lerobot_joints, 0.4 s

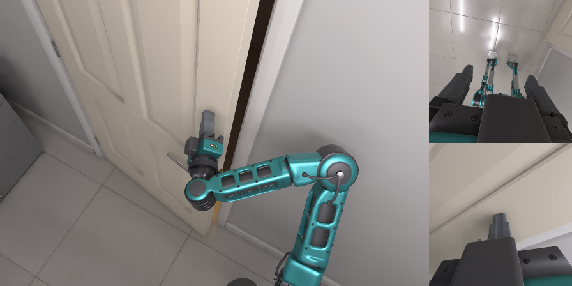R joints -13 132 24 122 -133 104 -139, 429 -460 1294, 42 -91 -8, -32 -23 92, 0. L joints 116 29 -98 103 -67 90 -108, 407 82 1098, 0 0 -100, 0 -100 0, 94. Torso joints 213. Camera 226 -10 2166, 16 -41 -90, -87 -48 6
{"right_j1.pos": -13.4, "right_j2.pos": 131.7, "right_j3.pos": 24.2, "right_j4.pos": 122.4, "right_j5.pos": -132.8, "right_j6.pos": 104.2, "right_j7.pos": -139.4, "right_grip.pos": 0, "left_j1.pos": 116.2, "left_j2.pos": 29.0, "left_j3.pos": -98.3, "left_j4.pos": 102.5, "left_j5.pos": -66.8, "left_j6.pos": 89.8, "left_j7.pos": -108.2, "left_grip.pos": 100, "t1.pos": 213.1}

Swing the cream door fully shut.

{"right_j1.pos": -11.4, "right_j2.pos": 132.1, "right_j3.pos": 16.2, "right_j4.pos": 115.9, "right_j5.pos": -132.6, "right_j6.pos": 102.2, "right_j7.pos": -139.9, "right_grip.pos": 0, "left_j1.pos": 116.2, "left_j2.pos": 28.9, "left_j3.pos": -98.3, "left_j4.pos": 102.3, "left_j5.pos": -66.7, "left_j6.pos": 89.9, "left_j7.pos": -108.2, "left_grip.pos": 100, "t1.pos": 212.5}
